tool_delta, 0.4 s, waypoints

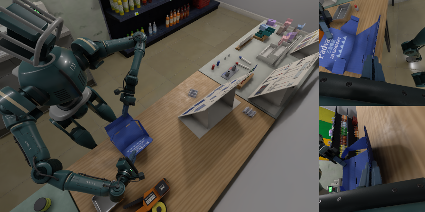R -144 799 247, 20 42 88, 42 78 -47, 3. L -223 773 470, -26 66 -70, -60 46 65, 3. Base. Camera 866, -1 82 57, 100 2 0

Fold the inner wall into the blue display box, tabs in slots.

R499484499485501486497 L492511509478500481497 B500500500
